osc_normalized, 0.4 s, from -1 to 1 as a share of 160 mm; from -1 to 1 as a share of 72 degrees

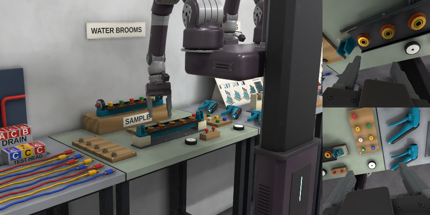R 377 -357 1076, 0 0 -100, 0 -100 0, 94. L 354 92 923, -27 15 -95, -53 -85 2, 65. Base. Camera -739 1107 1298, 71 -66 -23, -68 -73 0

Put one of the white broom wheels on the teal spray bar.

[0.000, 0.000, 0.000, 0.000, 0.000, 0.000, -1.00, -0.142, -0.140, -0.001, 0.061, -0.068, 0.399, -0.37, 0.000, 0.000, 0.000]
